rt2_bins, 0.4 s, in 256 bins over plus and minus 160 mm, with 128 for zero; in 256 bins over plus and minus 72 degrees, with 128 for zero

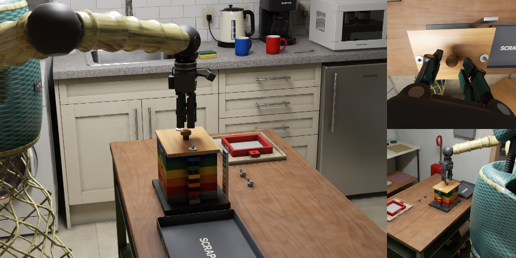R 688 -121 248, 0 0 -100, 2 -100 0, 48. Base. Camera 899 -1758 771, -11 94 -32, 99 11 -2

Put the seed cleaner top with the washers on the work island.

0 126 127 106 127 128 130 140 128 128 128
